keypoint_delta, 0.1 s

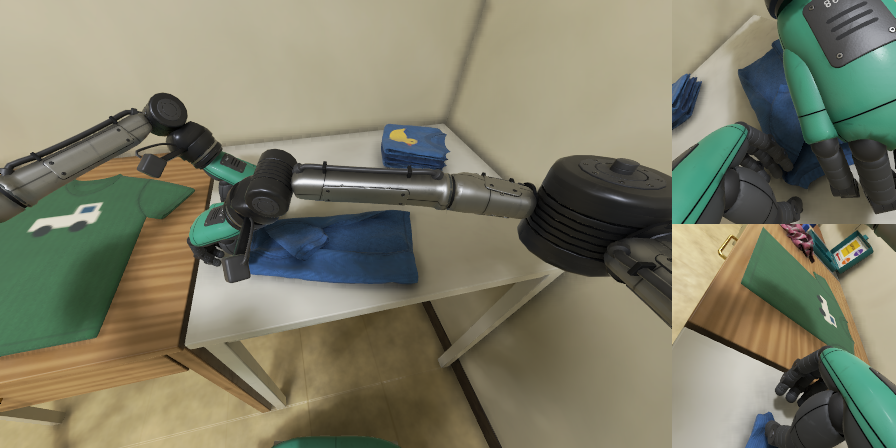R -190 375 259, -6 99 13, -99 -7 9, 28, tips 15 25 124, 21 69 126, 4 69 125, -13 69 122, -28 71 109. L -174 377 364, -7 100 -6, -100 -7 -2, 28, tips 15 -25 124, 21 -69 125, 4 -68 125, -13 -69 121, -27 -71 109. Base. Head 0 34. Camera 408, 0 74 68, 100 0 0

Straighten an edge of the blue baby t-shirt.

R498482499493499501502498500t500500500i500500500m500500500r500500500l500501500 L497481502491498500500500501t500500500i500500500m500499500r500500500l500501500 B500500500
